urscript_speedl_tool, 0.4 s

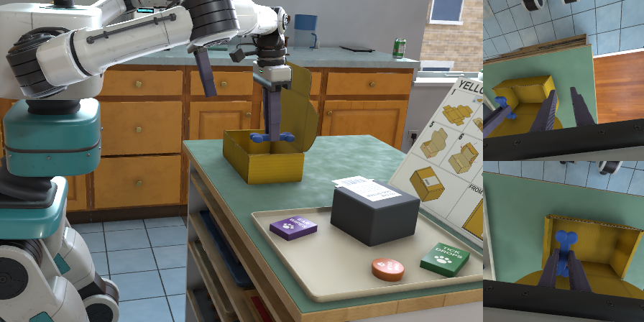R 92 327 1184, 10 99 3, -29 0 96, 19. L -68 278 1401, 30 94 -17, -22 24 94, 30. Base. Camera 433, 2 32 95, 100 -6 0

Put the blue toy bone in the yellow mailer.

speedl(in_tool([0.010, -0.002, 0.089, 0.00, 0.00, 0.00]), a=5) # right
rq_move(226) # right
speedl(in_tool([0.000, 0.000, 0.000, 0.00, 0.00, 0.00]), a=5) # left
rq_move(196) # left
set_base([0.000, 0.000, 0.000])
